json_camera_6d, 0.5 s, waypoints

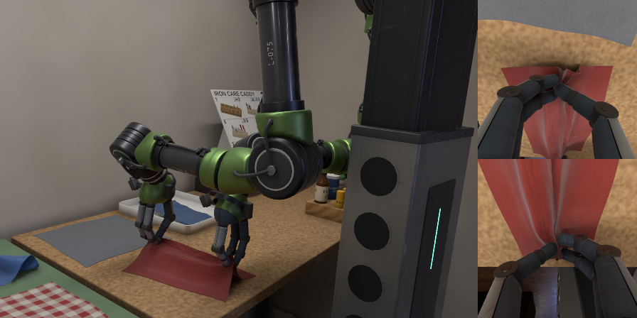R -22 212 886, -7 98 18, 53 -12 84, 0, tips 0 -8 143, 12 10 145, -12 10 145. L -191 181 976, -6 98 21, 59 -13 80, 0, tips 0 5 142, 12 -7 145, -12 -7 144. Base. Camera 1226, 6 -98 -19
{"right": {"position": [-0.022, 0.212, 0.886], "rotation": [-0.844, -0.153, 0.514, 0.532, -0.116, 0.839], "gripper": 0.000, "thumb": [0.000, -0.008, 0.143], "index": [0.012, 0.010, 0.145], "middle": [-0.012, 0.010, 0.145]}, "left": {"position": [-0.191, 0.181, 0.976], "rotation": [-0.804, -0.173, 0.570, 0.592, -0.129, 0.796], "gripper": 0.000, "thumb": [0.000, 0.005, 0.142], "index": [0.012, -0.007, 0.145], "middle": [-0.012, -0.007, 0.144]}, "base": [0.000, 0.000, 0.000]}

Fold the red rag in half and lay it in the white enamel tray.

{"right": {"position": [-0.019, 0.163, 0.891], "rotation": [-0.833, -0.155, 0.531, 0.545, -0.070, 0.835], "gripper": 0.000, "thumb": [0.000, 0.006, 0.136], "index": [0.012, -0.001, 0.140], "middle": [-0.012, -0.003, 0.140]}, "left": {"position": [-0.183, 0.132, 0.990], "rotation": [-0.808, -0.194, 0.556, 0.583, -0.135, 0.801], "gripper": 0.000, "thumb": [0.000, -0.008, 0.135], "index": [0.012, 0.004, 0.140], "middle": [-0.012, 0.004, 0.139]}, "base": [0.000, 0.000, 0.000]}
